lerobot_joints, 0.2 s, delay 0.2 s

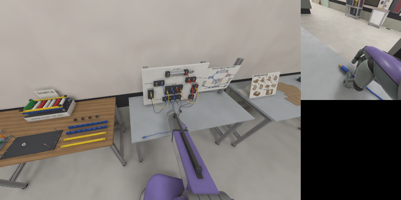R joints -12 68 159 -38 -92 166, 617 -29 22, 31 -34 -89, -74 -67 0, 12, tips 17 26 104, 17 70 105, 6 36 87, -8 31 78, -18 32 70. Torso joints 697. Base. Camera 36 189 920, 70 15 -70, 21 -98 0
{"j1.pos": -12.0, "j2.pos": 67.8, "j3.pos": 159.0, "j4.pos": -38.1, "j5.pos": -92.4, "j6.pos": 166.0, "grip.pos": 13, "thumb_x.pos": 17.3, "thumb_y.pos": 25.9, "thumb_z.pos": 103.6, "index_x.pos": 17.3, "index_y.pos": 69.8, "index_z.pos": 105.3, "middle_x.pos": 5.9, "middle_y.pos": 35.9, "middle_z.pos": 87.0, "ring_x.pos": -8.4, "ring_y.pos": 31.3, "ring_z.pos": 78.1, "little_x.pos": -18.2, "little_y.pos": 31.9, "little_z.pos": 70.1, "t1.pos": 696.5, "forward.pos": 0.0, "left.pos": 0.0, "turn_left.pos": 0.0}

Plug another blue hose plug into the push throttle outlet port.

{"j1.pos": -10.6, "j2.pos": 66.2, "j3.pos": 174.8, "j4.pos": -38.9, "j5.pos": -90.2, "j6.pos": 165.5, "grip.pos": 13, "thumb_x.pos": 17.4, "thumb_y.pos": 25.4, "thumb_z.pos": 104.3, "index_x.pos": 17.9, "index_y.pos": 70.3, "index_z.pos": 105.4, "middle_x.pos": 5.8, "middle_y.pos": 35.9, "middle_z.pos": 87.1, "ring_x.pos": -8.4, "ring_y.pos": 31.8, "ring_z.pos": 76.8, "little_x.pos": -18.0, "little_y.pos": 32.1, "little_z.pos": 70.6, "t1.pos": 696.5, "forward.pos": 0.0, "left.pos": 0.0, "turn_left.pos": 0.0}
